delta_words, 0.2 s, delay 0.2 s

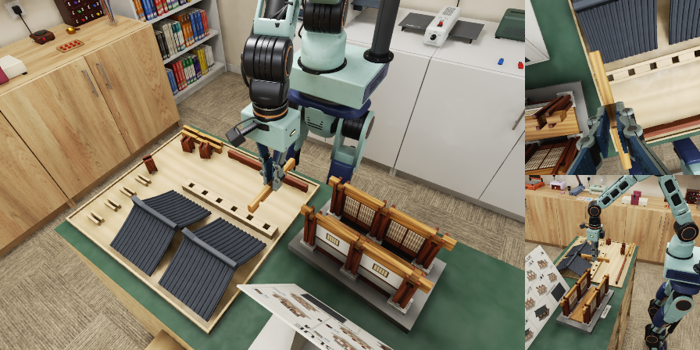R -8 518 482, -1 100 0, -81 -1 58, 11. Base. Camera 691, -4 72 69, 100 6 0

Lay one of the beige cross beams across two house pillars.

R right 87 up 13 near 55 cw 2 close 11 B500500500
